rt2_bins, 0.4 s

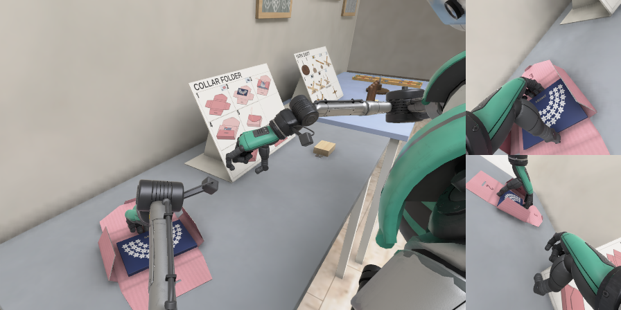R 491 -105 901, 24 4 -97, 71 68 20, 37, tips 15 11 113, 15 83 114, 6 44 74, -10 41 66, -22 39 60. L 542 164 834, 4 -1 -100, -92 38 -4, 96, tips 16 15 122, 21 -97 125, 4 -97 125, -12 -95 121, -28 -92 108. Base. Camera 134 456 1289, 51 -73 -46, -81 -58 1

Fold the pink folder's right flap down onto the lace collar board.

0 128 128 128 128 128 128 156 128 128 128 128 128 128 128 128 128 128 128 128 128 128 128 129 128 130 128 128 128 38 127 127 129 128 129 129 128 128 128 128 128 128 128 128 128 128 128 128
